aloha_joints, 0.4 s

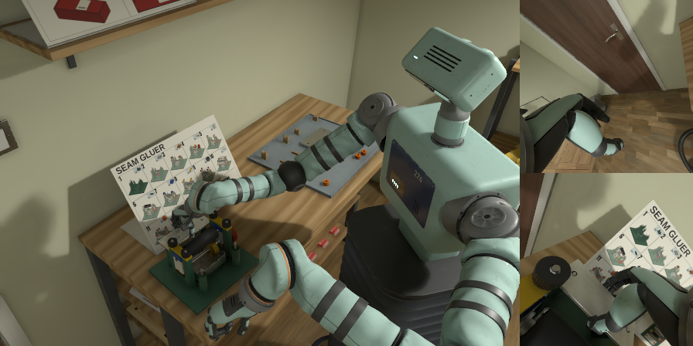R joints 51 13 -14 65 30 -119 111, 615 -233 112, -1 1 -100, 57 -82 -1, 49, tips 13 9 104, 20 70 105, 5 70 105. L joints 68 63 -48 102 88 -95 80, 558 234 292, 0 1 -100, -100 0 0, 20, tips 13 -16 104, 12 -62 105, 5 -36 62. Torso joints 315. Base. Camera 597 663 992, -18 -77 -61, -97 23 0
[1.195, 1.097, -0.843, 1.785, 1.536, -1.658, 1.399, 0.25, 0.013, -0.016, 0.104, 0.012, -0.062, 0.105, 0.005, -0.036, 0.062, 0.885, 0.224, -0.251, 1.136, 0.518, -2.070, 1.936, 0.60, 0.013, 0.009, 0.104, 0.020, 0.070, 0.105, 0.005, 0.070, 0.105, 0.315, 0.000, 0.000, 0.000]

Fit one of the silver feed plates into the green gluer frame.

[1.194, 1.098, -0.843, 1.786, 1.536, -1.658, 1.399, 0.25, 0.013, -0.016, 0.104, 0.012, -0.062, 0.105, 0.005, -0.036, 0.062, 0.880, 0.224, -0.255, 1.133, 0.513, -2.059, 1.936, 0.42, 0.014, 0.028, 0.101, 0.019, 0.061, 0.104, 0.005, 0.060, 0.103, 0.315, 0.000, 0.000, 0.000]
